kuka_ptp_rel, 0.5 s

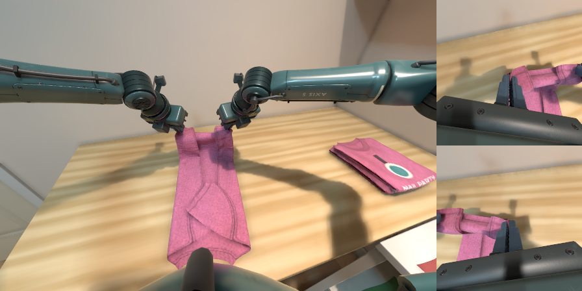R joints 110 33 -107 101 -104 58 -125, 570 -84 921, 56 19 -81, 34 -94 1, 3. L joints 119 31 -118 101 82 -49 56, 569 81 921, 56 -22 -80, -35 -94 1, 4. Torso joints 264. Base. Camera 115 -8 1203, 78 -7 -63, -9 -100 0

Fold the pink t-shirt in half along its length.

R: PTP_REL {A1 3.54, A2 2.68, A3 1.87, A4 6.26, A5 1.09, A6 3.16, A7 2.94}
R: GRIP(0.1)
L: PTP_REL {A1 4.13, A2 2.64, A3 1.73, A4 6.14, A5 0.66, A6 -3.37, A7 2.62}
L: GRIP(0.6)
